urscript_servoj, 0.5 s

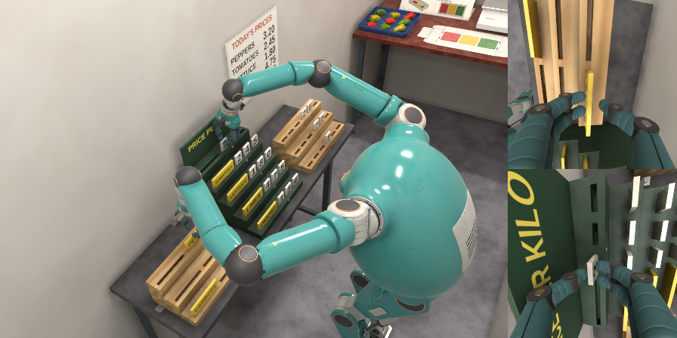R joints 138 27 -95 57 108 -82 -123, 619 43 241, 29 -1 -96, -96 0 -29, 13, tips 0 -16 145, 12 14 147, -12 14 146. L joints 101 94 -67 101 -81 88 32, 511 387 176, 16 0 -99, 99 -1 16, 18, tips 0 18 145, 12 -17 146, -12 -17 147. Torso joints 415. Base. Camera -150 945 1191, 43 -59 -68, -85 -53 -7
servoj([2.4116, 0.4736, -1.6644, 0.9898, 1.8800, -1.4248, -2.1480]) # right
rq_move(229) # right
set_thumb([0.000, -0.016, 0.145]) # right
set_index([0.012, 0.014, 0.147]) # right
set_middle([-0.012, 0.014, 0.146]) # right
servoj([1.7681, 1.6436, -1.1677, 1.7643, -1.4108, 1.5278, 0.5546]) # left
rq_move(219) # left
set_thumb([0.000, 0.018, 0.145]) # left
set_index([0.012, -0.017, 0.146]) # left
set_middle([-0.012, -0.017, 0.147]) # left
set_torso([0.415])
set_base([0.000, 0.000, 0.0000])

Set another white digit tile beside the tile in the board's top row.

servoj([2.4335, 0.7387, -1.6666, 1.3000, 1.8881, -1.4272, -2.1072]) # right
rq_move(221) # right
set_thumb([0.000, -0.018, 0.145]) # right
set_index([0.012, 0.017, 0.147]) # right
set_middle([-0.012, 0.017, 0.146]) # right
servoj([1.7652, 1.6418, -1.1698, 1.7629, -1.4117, 1.5251, 0.5539]) # left
rq_move(217) # left
set_thumb([0.000, 0.019, 0.145]) # left
set_index([0.012, -0.018, 0.146]) # left
set_middle([-0.012, -0.016, 0.147]) # left
set_torso([0.416])
